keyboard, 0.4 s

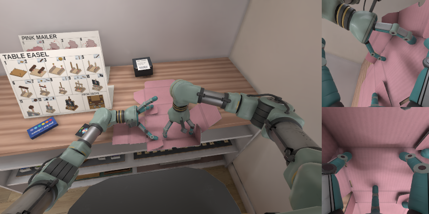R 76 607 403, 0 100 1, -93 -1 37, 121, tips 0 -68 147, 59 34 146, -59 34 147. L -16 553 439, 99 7 14, 8 52 -85, 142, tips 0 107 129, 95 -55 129, -96 -57 128. Base. Head -8 49. Camera 1403, 0 75 66, 100 0 0

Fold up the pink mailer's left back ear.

R> x15 middle 1 -1 0 L> a52 r6 s8 k1 e2 j1 thumb 0 1 -1 middle 0 2 0
